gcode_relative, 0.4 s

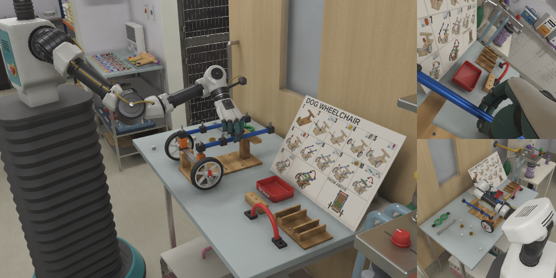R 407 -647 151, 2 -3 -100, -28 -96 2, 11, tips 15 34 124, 23 59 125, 6 60 125, -10 43 56, -22 42 51. Base. Camera -462 -1568 734, 57 70 -42, 76 -65 -5

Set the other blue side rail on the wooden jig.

G91 G1 X-0.6 Y0.4 Z-6.6 A0.0 B0.0 C0.0 S0.0
